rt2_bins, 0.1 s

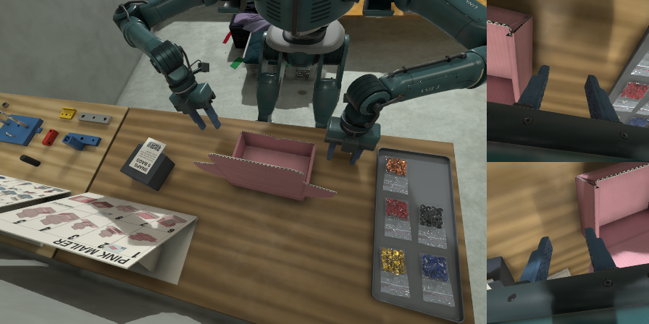R 458 -189 147, 21 30 -93, -4 95 30, 44. L 469 188 102, 19 -1 -98, 3 100 0, 48. Base. Camera 781 97 702, -37 -25 -90, -27 95 -16

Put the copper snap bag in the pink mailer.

0 128 128 128 128 128 128 152 125 147 125 129 133 128 141 128 128 128
